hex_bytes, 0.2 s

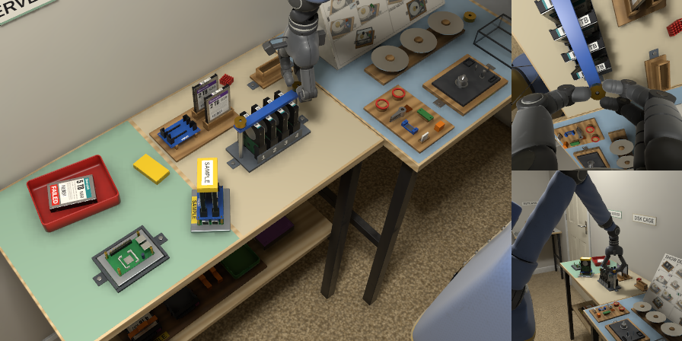R 98 1046 1039, 0 100 0, -28 0 96, 14, tips 0 -20 157, 15 18 159, -15 16 159. Camera 1170, 0 79 61, 100 0 0

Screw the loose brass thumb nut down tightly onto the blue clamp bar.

80C7F57F78027FF979FFF8007F081980080980480080E80C
